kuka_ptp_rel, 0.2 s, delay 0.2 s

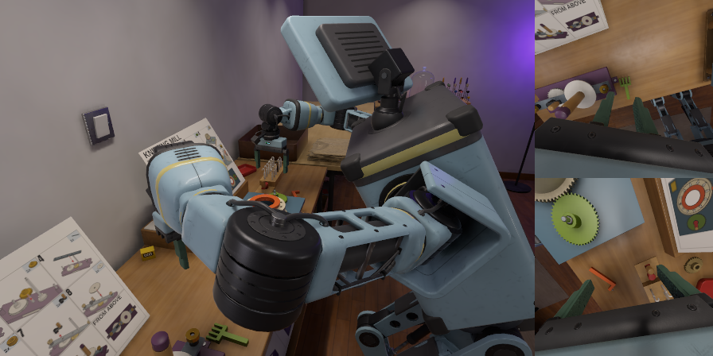R joints 117 59 -79 101 -90 97 -37, 516 -338 145, 1 1 -100, 98 -19 1, 110. L joints 150 57 -110 107 -73 91 17, 484 310 211, -1 -1 -100, -49 -87 1, 34. Torso joints 363. Base. Camera 168 761 620, 29 -86 -41, -95 -30 -4

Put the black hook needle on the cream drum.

R: PTP_REL {A1 -1.05, A2 1.80, A3 0.50, A4 -6.15, A5 -0.96, A6 -0.66, A7 7.73}
